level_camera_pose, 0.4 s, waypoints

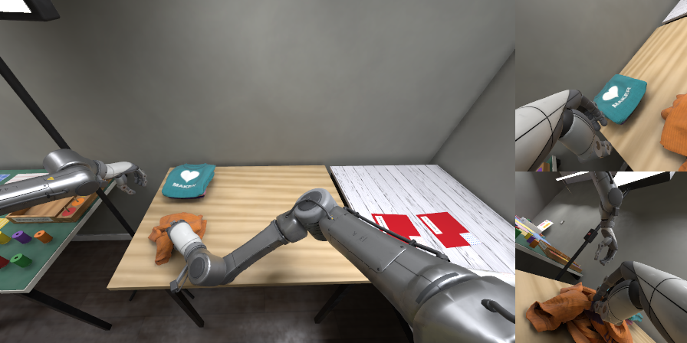R -292 609 362, -44 75 50, -50 -66 56, 0, tips 18 48 132, 25 62 135, 6 60 134, -12 57 132. L -464 514 508, -1 100 9, -35 8 -93, 28, tips 15 -29 135, 25 -73 136, 7 -73 136, -12 -73 131. Base. Camera 677, 0 65 76, 100 0 0
R427652341456575550450434556000t500500500i500500500m500500500r500500500 L384628377499600509465508407028t500500500i500500500m500500500r500500500 B500500500

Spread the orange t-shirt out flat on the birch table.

R430643340459578547448437558000t502520491i497483493m500493497r500499500 Lr500501500
